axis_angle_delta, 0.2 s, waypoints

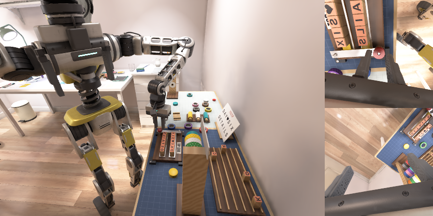R 387 -115 410, 0 0 -100, 0 100 0, 110. L 311 171 72, 0 0 -100, -94 -35 0, 29. Base. Camera 755 -224 526, -63 59 -51, 71 70 -5

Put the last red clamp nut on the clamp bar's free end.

right position: 0.0 0.0 0.0
left position: -0.1 2.1 1.2; rotation: 0.06 0.05 1.00 10.5
base: 0.0 0.0 0.0
